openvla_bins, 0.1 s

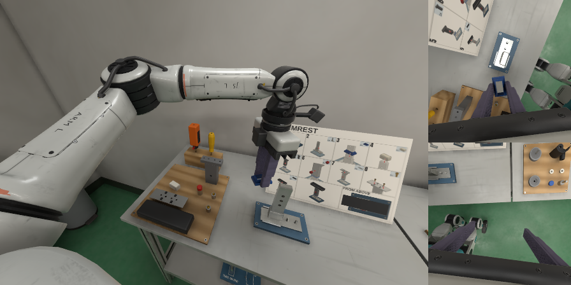R 461 212 89, 0 85 53, 87 26 -42, 128. L 140 103 419, -1 85 53, 15 52 -84, 31. Base. Head 30 32. Camera 497, 0 -85 -53

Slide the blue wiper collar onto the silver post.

128 128 128 128 128 128 255 142 123 122 129 141 138 1 128 128 128 128 128
